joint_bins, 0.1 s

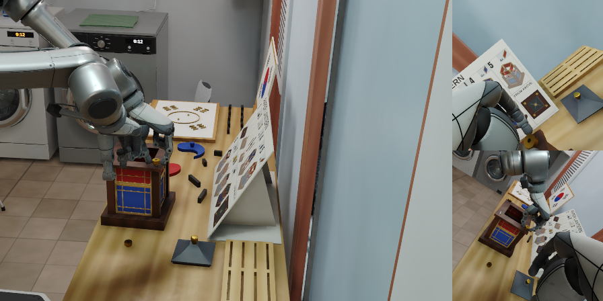R joints 49 81 -50 108 116 -60 -51, 562 -351 301, 0 0 -100, 17 98 0, 26, tips 15 21 122, 17 80 123, 7 47 80, -11 43 71. L joints 44 12 -61 103 9 -98 75, 584 -60 196, 0 0 -100, -100 0 0, 11, tips 15 -31 134, 17 -68 135, 7 -48 69, -11 -46 62. Torso joints 850. Base. Camera 848 -1397 842, -6 91 -41, 100 9 4

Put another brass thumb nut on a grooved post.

128 128 128 128 128 128 128 64 128 128 128 128 128 128 128 128 128 128 128 128 130 127 130 130 129 124 127 39 128 128 128 128 128 128 128 128 130 128 128 129 128 128 128 128
